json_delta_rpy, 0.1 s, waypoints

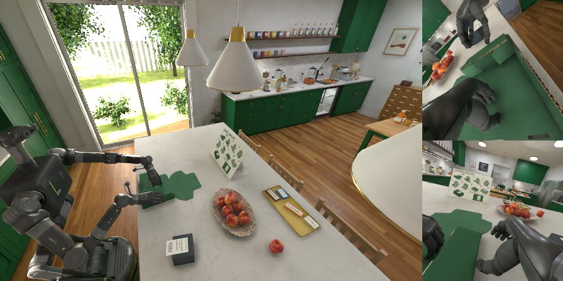R 572 -138 101, 35 39 -85, 93 -20 30, 64, tips 25 7 124, 21 86 125, 4 86 125, -12 86 122, -28 88 110. L 571 48 17, 1 0 -100, -30 95 0, 28, tips 14 -25 123, 21 -66 124, 4 -69 125, -12 -70 122, -28 -72 109. Base. Camera 657 -1024 1042, 29 80 -53, 94 -35 -1

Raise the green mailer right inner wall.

{"right": {"position": {"x": 0.0, "y": 3.5, "z": -6.4}, "rotation": {"roll": -0.3, "pitch": -0.1, "yaw": 0.0}, "grip": 0.73, "thumb": {"thumb_x": -3.6, "thumb_y": -6.0, "thumb_z": 1.0}, "index": {"index_x": 0.0, "index_y": -0.1, "index_z": 0.0}, "middle": {"middle_x": 0.0, "middle_y": 0.6, "middle_z": -0.1}, "ring": {"ring_x": 0.0, "ring_y": 0.1, "ring_z": 0.0}}, "left": {"position": {"x": -2.0, "y": 1.6, "z": -15.5}, "rotation": {"roll": 0.1, "pitch": 0.4, "yaw": 0.6}, "grip": 0.13, "thumb": {"thumb_x": 1.0, "thumb_y": -6.7, "thumb_z": -1.1}, "index": {"index_x": 0.0, "index_y": 1.2, "index_z": -0.1}, "middle": {"middle_x": -0.1, "middle_y": 0.2, "middle_z": 0.7}, "little": {"little_x": 0.0, "little_y": -0.5, "little_z": -0.1}}, "base": {"forward": 0.0, "left": -0.2, "turn_left": 0.0}}
